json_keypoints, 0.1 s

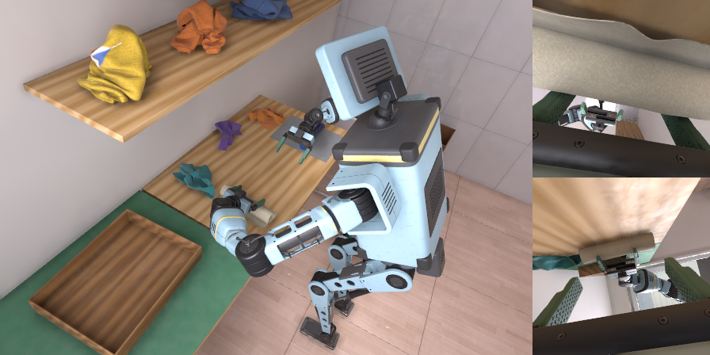R 439 -96 127, 4 86 -50, -100 5 0, 108. L 479 139 54, -6 -92 -38, 100 -6 0, 109. Base. Camera -8 1037 1149, 31 -65 -69, -85 -52 10
{"right": {"points": [434.2, -199.3, 187.6, 503.5, -98.9, 127.2, 375.2, -92.4, 127.4]}, "left": {"points": [486.2, 250.1, 98.7, 543.3, 135.0, 53.5, 414.6, 143.2, 53.8]}, "base": [0.0, 0.0, 0.000]}

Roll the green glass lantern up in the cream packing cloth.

{"right": {"points": [434.5, -199.0, 187.7, 503.8, -98.6, 127.2, 375.5, -92.2, 127.4]}, "left": {"points": [487.0, 266.5, 99.9, 544.2, 151.5, 54.6, 415.5, 159.7, 54.7]}, "base": [0.1, 0.0, 0.000]}
